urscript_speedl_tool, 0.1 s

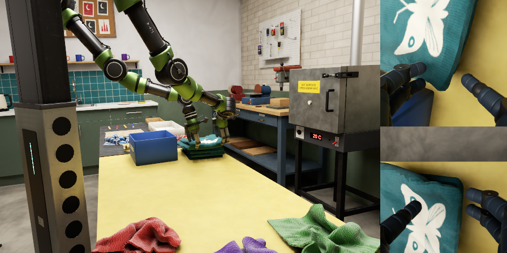R 146 321 1456, 2 92 40, 38 37 -85, 56, tips 0 -37 146, 12 36 147, -12 36 147. L 7 326 1405, 4 88 47, 37 43 -82, 45, tips 0 32 145, 12 -30 146, -12 -30 146. Base. Camera 1227, -1 17 99, 100 4 0

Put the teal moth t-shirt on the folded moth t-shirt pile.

speedl(in_tool([0.000, 0.025, -0.045, 0.00, 0.00, 0.00]), a=5) # right
rq_move(142) # right
set_thumb([0.000, 0.000, 0.000]) # right
set_index([0.000, 0.000, 0.000]) # right
set_middle([0.000, 0.000, 0.000]) # right
speedl(in_tool([0.001, 0.020, -0.046, 0.00, 0.00, 0.00]), a=5) # left
rq_move(164) # left
set_thumb([0.000, 0.000, 0.000]) # left
set_index([0.000, 0.000, 0.000]) # left
set_middle([0.000, 0.000, 0.000]) # left
set_base([0.000, 0.000, 0.00])
